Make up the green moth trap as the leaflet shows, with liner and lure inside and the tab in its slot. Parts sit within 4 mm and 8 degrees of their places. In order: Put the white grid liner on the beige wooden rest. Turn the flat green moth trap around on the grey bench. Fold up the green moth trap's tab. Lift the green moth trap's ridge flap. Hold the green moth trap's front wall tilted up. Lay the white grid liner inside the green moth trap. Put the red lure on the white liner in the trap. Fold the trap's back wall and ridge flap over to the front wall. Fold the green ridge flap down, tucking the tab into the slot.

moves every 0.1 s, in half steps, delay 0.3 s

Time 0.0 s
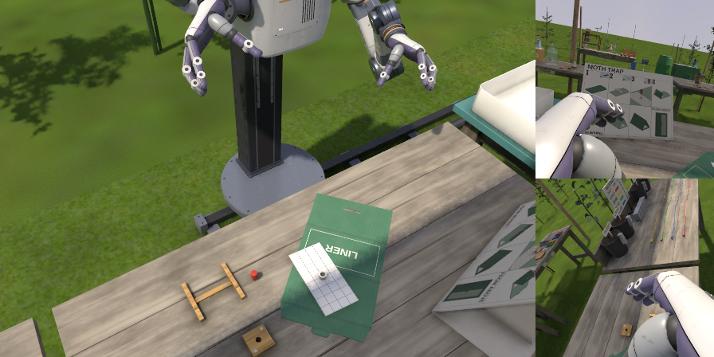C548 R483618423558545432420518443096t515488623i521606624m504606625r487607622l472604602e405598511 L585671485473554421422536551096t515512623i521394624m504394625r487393622l472396602e600722580

hold
Rm500498500
Ri498500500m500481499r500489501l500498501
Ri496500500m500456485r500458494l502476507
Ri495500500m502445462r502436467l506446496
Rm502458456r503449447l507439468
Ri498500500m502482468r502476456l504462454
Rl502488463
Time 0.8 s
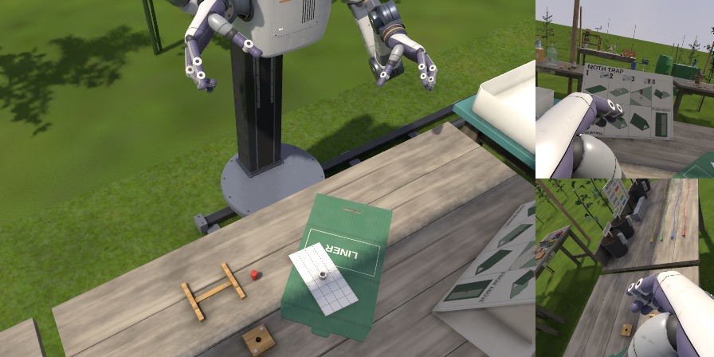C548 R483618423558545432420518443081t515488623i517606624m504562610r488563614l474578609e405598511 L585671485473554421422536551096t515512623i521394624m504394625r487393622l472396602e600722580

Rm500499494l500500483
Rm500500496r500501495l501500494
Rr500500498
R500504500503500495500m500500498r500500498
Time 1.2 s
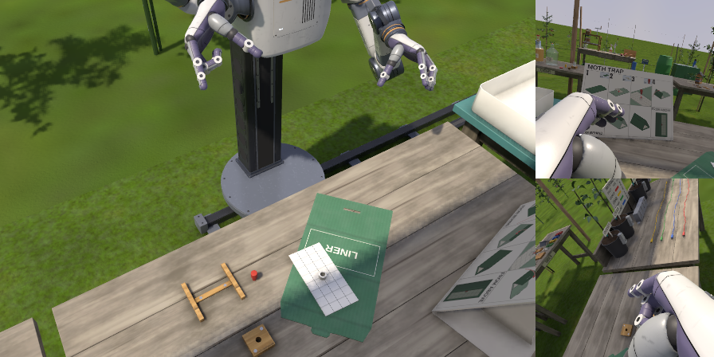C548 R483618423558545432420518444072t515488623i516605624m506544578r490539570l479539562e405598511 L585671485473554421422536551096t515512623i521394624m504394625r487393622l472396602e600722580

R497508499506500486500r500500498e492510500
R497514497511500476500r500500498e486516502
R496520495516500466500e480524502
R499524496521500454500e475534500
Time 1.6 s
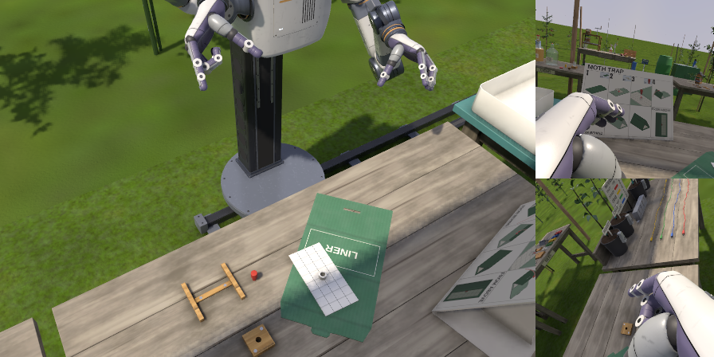C548 R483618423560544433420523444072t515488623i516605624m506544574r490540567l479539559e405599511 L585671485473554421422536551096t515512623i521394624m504394625r487393622l472396602e600722580

R501524496526500442500e470542499
R505522496529500432500e470548499
R510518497533500423500e471556494
R515514495538502415500e470562491
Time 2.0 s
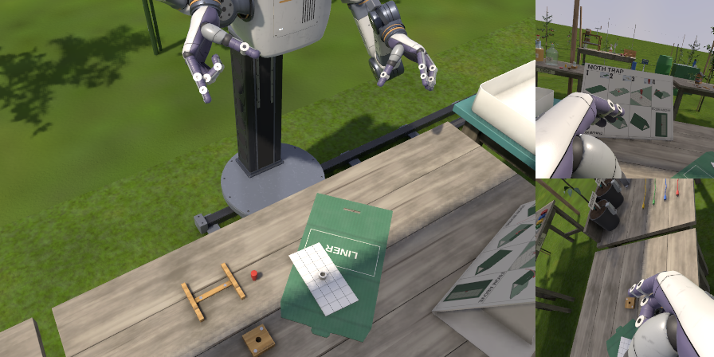C548 R484622422572533438432553449072t515488623i516605624m506544574r490540566l479539559e400605511 L585671485473554421422536551096t515512623i521394624m504394625r487393622l472396602e600722580

R518504492542502405500e474568485
R521494487545502396500e476576482
R521484481550504390500e482582476
R516476470555506387500e490582469
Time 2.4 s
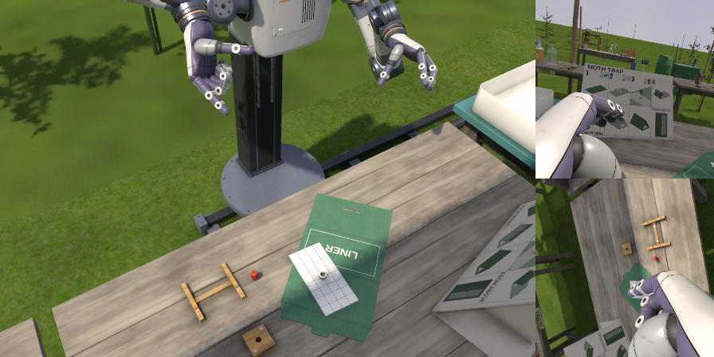C548 R487624421582502442476592470072t515488623i516605624m506544574r490540566l479539559e394617509 L585671485473554421422536551096t515512623i521394624m504394625r487393622l472396602e600722580

R509474453563508380500e497584463
R496476434570510375500e505586456
R486490414576514374500e514582452
R479508400583516376500
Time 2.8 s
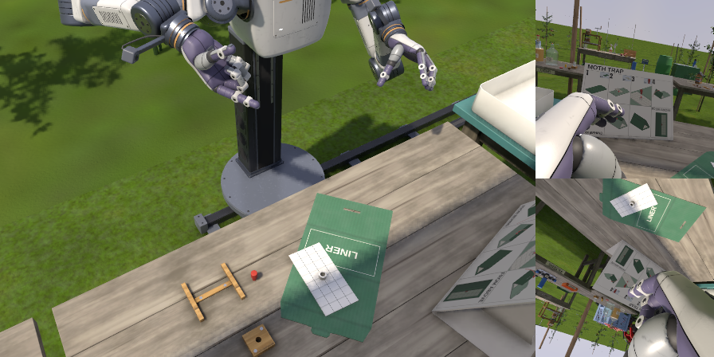C548 R489618415565466432551586506072t515488623i516605624m506544574r490540566l479539559e392633503 L585671485473554421422536551096t515512623i521394624m504394625r487393622l472396602e600723579

R480532389588516378500
R488556387591516382500
R499582389593518389500
R517602398593518396500e556550443
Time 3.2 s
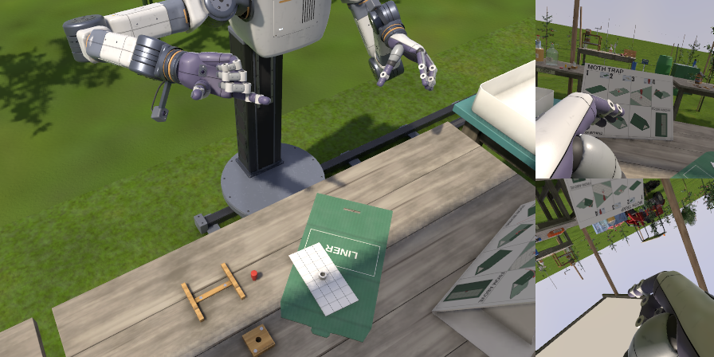C548 R484619395526474407597505525072t515488623i516605624m506544574r490540566l479539559e396650493 L584671485473554421422536551096t515512623i521394624m504394625r487393622l472396602e600722580

R533618412594518406500e565550440
R551640428597518413500e568544443
R565636446592520425500e566528450
R578638467590520434500e571522451
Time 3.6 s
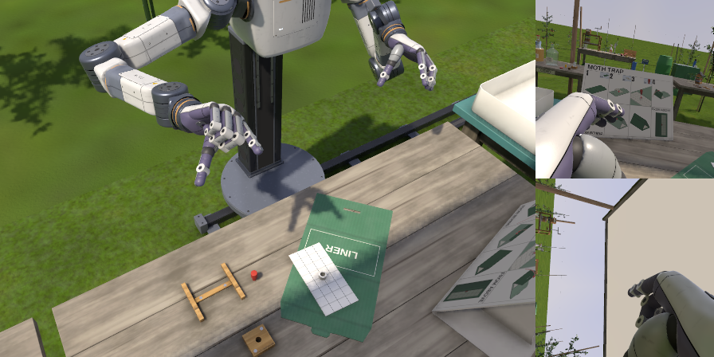C548 R485637376513519403577436498072t515488623i516606624m506544574r490540566l479539559e404657484 L584671485473554421422536551096t515512623i521394624m504394625r487393622l472396602e600722580

R584628488586520446500e572516455
R585620505580520454500e569510460
R586612519576520462500e566506465
R578600528569520472500e560500471
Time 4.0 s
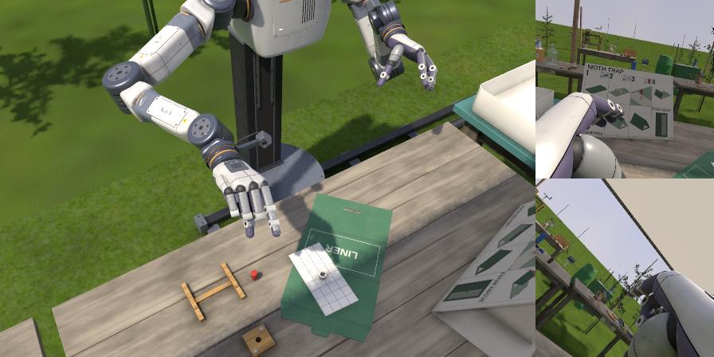C548 R502670367526571434531430436072t515488623i516605624m506544574r490540566l479539559e422665471 L585671485473554421422536551096t515512623i521394624m504394625r487393622l472396602e600722580

R571586534562518478500e557496474
R562572537556516485500e552494478
R554558538549514489500e547494481
R542544533537512493500e536494487
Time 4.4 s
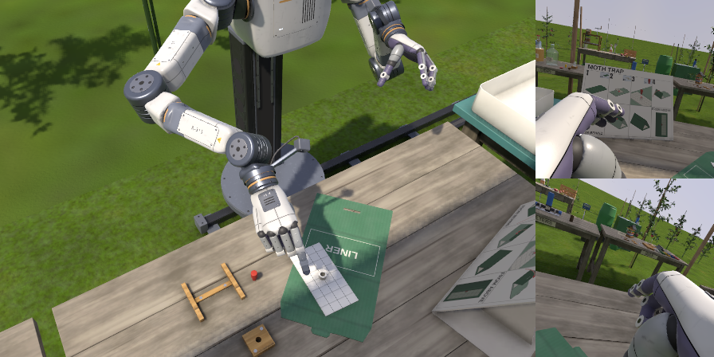C548 R518692374538588471508465407072t515488623i516605624m506544574r490540566l479539559e435666465 L585671485473554421422536551096t515512623i521394624m504394625r487393622l472396602e600722580

R534534529530512495500e532492488
R524524522522508497500
R515512514515504500500
R506506506
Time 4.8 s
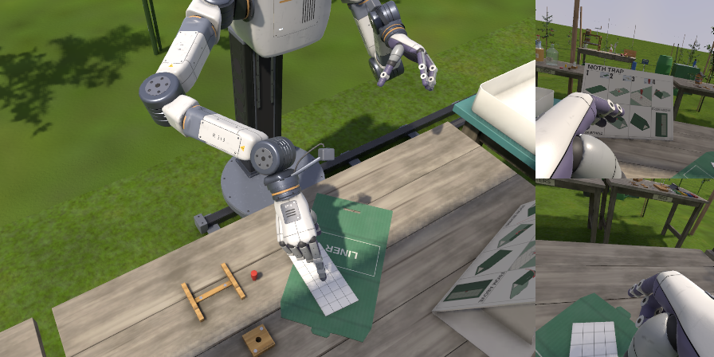C548 R527701381542590491498491400072t515488623i516605624m506544574r490540566l479539559e441665462 L585671485473554421422536551096t515512623i521394624m504394625r487393622l472396602e600722580

hold
R500500500
hold
hold
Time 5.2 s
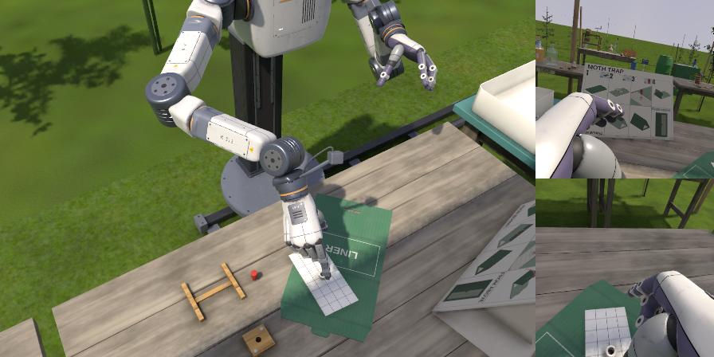C548 R530704384542591498495500400072t515488623i516606624m506544574r490540566l479539559e445665461 L584671485473554421422536551096t515512623i521394624m504394625r487393622l472396602e600722580

R500514500t500506502i500494502
R500530500t500512501i500489501
R500554500i500488501
R500566500499502498500t500511500i500489500
R500562500t500511500i500488500
R500542500t500512500i500488500
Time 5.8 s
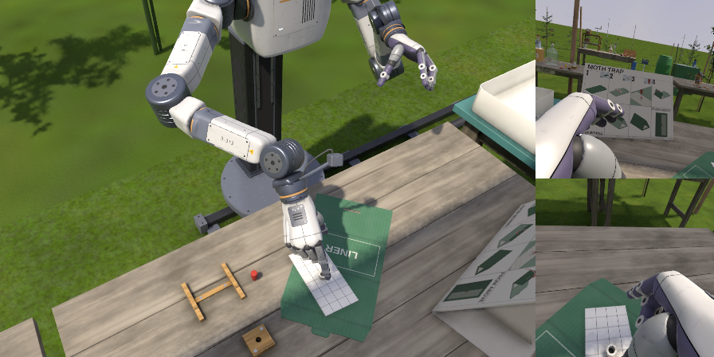C548 R530706384542591498496500400063t515493625i516599626m506544574r490540566l479539559e445666461 L585671485473554421422536551096t515512623i521394624m504394625r487393622l472396602e600722580

R500522500t500506500i500495500
Rt501518499i501484499m500500498r500501498l500501498
R500500500t500501500i500497500m501500500r500501500l500501500
Rt501515498i501484498m500500498r500501498l500500499
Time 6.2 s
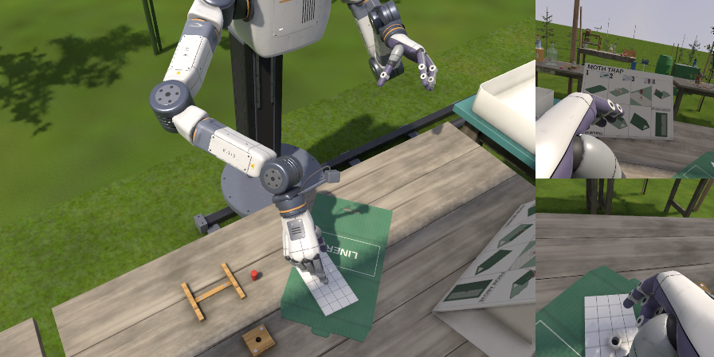C548 R530718384543590498495500400038t515509625i516582625m506544574r490540566l479539559e446671462 L585671485473554421422536551096t515512623i521394624m504394625r487393622l472396602e600722580

Rt499495500i499506500m500500501r500500501l500500501
hold
hold
hold
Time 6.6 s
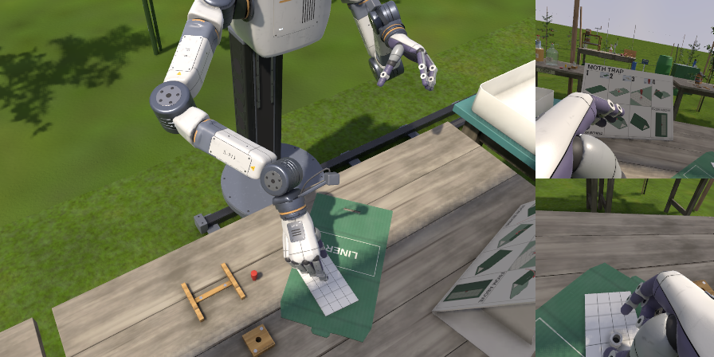C548 R530719384543590497495500400022t516520624i516571625m506544573r490541565l479539558e446671462 L585671485473554421422536551096t515512623i521394624m504394625r487393622l472396602e600722580

R500510500t500505500i500496500e501496497
R500522500t500506500
R500530500t500506500i500495500
R500532500t500505500i500495500
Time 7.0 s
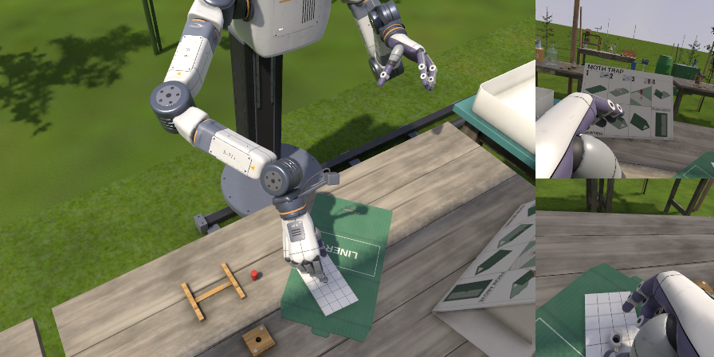C548 R530719384543590497495500400033t515514624i515579625m506544574r490540566l478540559e446671462 L585671485473554421422536551096t515512623i521394624m504394625r487393622l472396602e600722580

R500528500t500504500i500495500
R500524500t500504500i500495500
R500516500t500504500i500495500
R500508500t500504500i500495500
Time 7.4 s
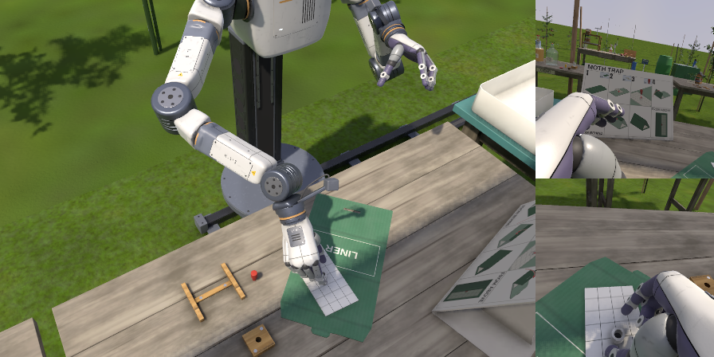C548 R530725384543590497495500400023t515521624i515573625m506544574r490540566l478540559e446673463 L585671485473554421422536551096t515512623i521394624m504394625r487393622l472396602e600723579

R502502499t500504500i500495500
Rt500504500i500495500
Rt500505500i500495500
Rt500505500i500495500
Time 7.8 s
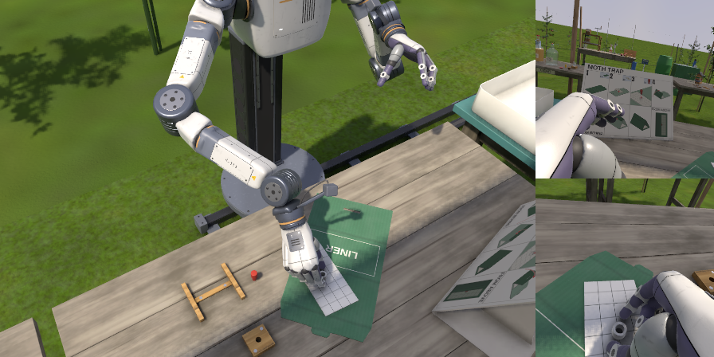C548 R530727384543590497495500400016t515525624i516568625m506544574r490540566l478540559e447674463 L585671485473554421422536551096t515512623i521394624m504394625r487393622l472396602e600723579

Rt500505500i500495500
Rt499505500i500495500
Rt500505500i500500499
Rt500504499i501495499
